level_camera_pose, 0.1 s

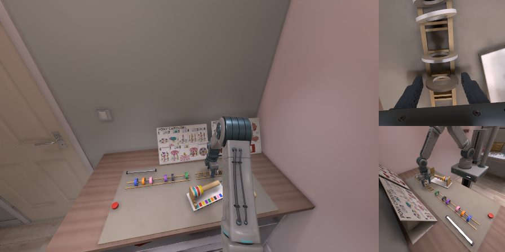R 145 699 587, 0 100 0, 16 0 -99, 63. Base. Camera 739, 0 50 87, 100 0 0
R536675397500600500516500401063 B500500500

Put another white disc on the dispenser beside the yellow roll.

R536675397500600500516500401048
